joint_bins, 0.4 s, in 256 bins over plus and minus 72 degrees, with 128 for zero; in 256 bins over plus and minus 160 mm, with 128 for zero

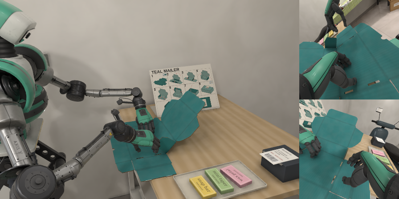R joints 20 46 -40 117 23 -52 62, 479 -109 76, 14 39 -91, 99 -3 14, 44, tips 15 17 124, 21 77 125, 4 76 125, -13 77 122, -28 79 109. L joints 45 26 -44 68 79 -74 -66, 519 110 17, -1 0 -100, -7 100 0, 45, tips 17 -14 125, 21 -75 125, 4 -74 125, -13 -77 122, -27 -79 109. Torso joints 317. Base. Camera 271 -985 624, 25 91 -35, 96 -28 -5

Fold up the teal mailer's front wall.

88 119 126 144 43 147 149 117 128 128 128 128 128 128 128 128 128 128 128 128 128 128 128 128 128 128 128 128 128 128 81 128 129 127 128 127 128 128 128 128 128 128 128 128 128 128 128 128 128 128
